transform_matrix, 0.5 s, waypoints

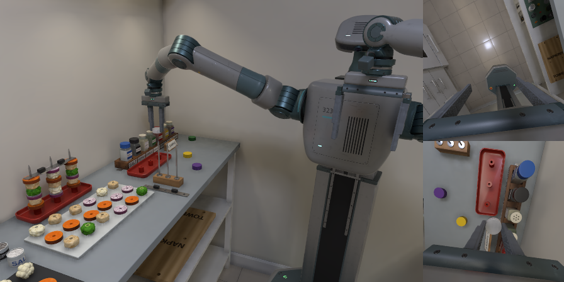R 203 -834 142, -1 1 -100, 28 -96 -1, 43. L 349 94 329, 0 0 -100, 0 -100 0, 128. Base. Camera 1161 207 563, -76 -56 -32, -60 80 2
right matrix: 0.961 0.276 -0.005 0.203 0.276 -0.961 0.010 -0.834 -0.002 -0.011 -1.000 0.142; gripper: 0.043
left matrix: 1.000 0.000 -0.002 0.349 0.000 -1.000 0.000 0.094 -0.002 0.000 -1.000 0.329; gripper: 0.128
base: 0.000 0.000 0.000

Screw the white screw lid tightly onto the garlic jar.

right matrix: 0.845 0.534 0.002 0.248 0.534 -0.845 0.000 -0.891 0.002 0.001 -1.000 0.138; gripper: 0.036
left matrix: 1.000 0.000 -0.001 0.349 0.000 -1.000 0.001 0.094 -0.001 -0.001 -1.000 0.329
base: -0.001 0.000 0.001
